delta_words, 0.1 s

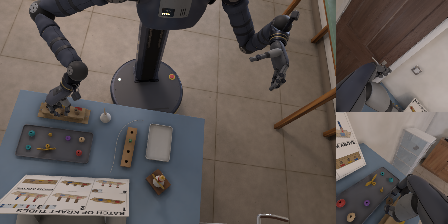R -256 1065 395, 11 94 -31, -96 3 -26, 6, tips 16 32 124, 16 60 125, 7 45 63, -10 43 56, -22 42 51. L 459 729 466, -79 12 -60, -61 -5 79, 96, tips 15 12 123, 21 -106 124, 4 -106 125, -13 -107 122, -28 -104 102. Camera 1194, 16 92 37, 99 -17 0

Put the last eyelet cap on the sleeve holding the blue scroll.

R left 56 down 10 away 35 tipaway 1 cw 9 tipleft 1 close 6t501511497i502489497m500500500r500500500l500500500 L right 0
